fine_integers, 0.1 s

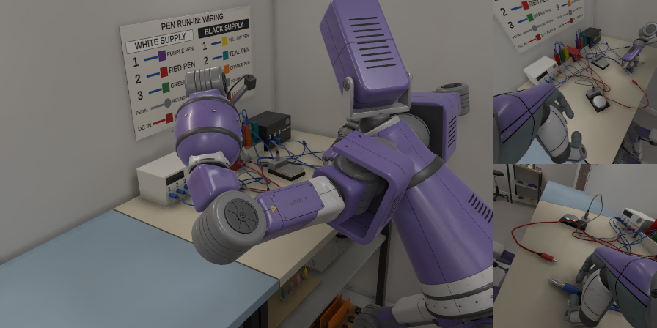R 327 -259 806, -24 13 -96, 46 89 0, 13, tips 17 27 106, 17 67 108, 7 43 74, -10 40 66. L 329 232 1052, -39 -19 -90, -82 52 25, 15, tips 17 -26 107, 17 -68 108, 6 -44 74, -10 -40 66. Base. Camera -254 974 1456, 56 -73 -40, -80 -60 -5
32711,-25877,80565,-6859,-27893,-960,1256,1685,2748,10612,1737,6682,10766,658,4326,7427,-1006,4033,6595,32861,23178,105208,13469,-23320,-470,1537,1712,-2563,10660,1705,-6831,10770,641,-4369,7397,-983,-4013,6586,0,0,0

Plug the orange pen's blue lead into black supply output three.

32524,-25753,79665,-6859,-27893,-969,1224,1631,2785,10593,1738,6688,10761,658,4353,7390,-996,4040,6571,32851,23180,105208,13469,-23320,-470,1521,1723,-2547,10685,1733,-6784,10805,641,-4369,7407,-983,-3996,6612,0,-2,-1
